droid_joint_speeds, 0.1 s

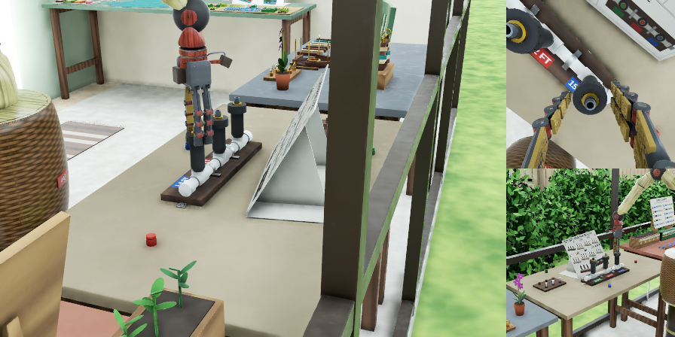R joints -3 11 37 97 0 35 151, 539 26 156, 0 0 -100, 54 -84 0, 65. Torso joints 278. Base. Camera 797 -1336 633, -8 92 -38, 100 9 -1

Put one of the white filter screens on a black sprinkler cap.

[0.02, -0.05, -0.04, 0.01, 0.00, 0.08, -0.02, 0.51, 0.000, 0.000, 0.000, 0.00]
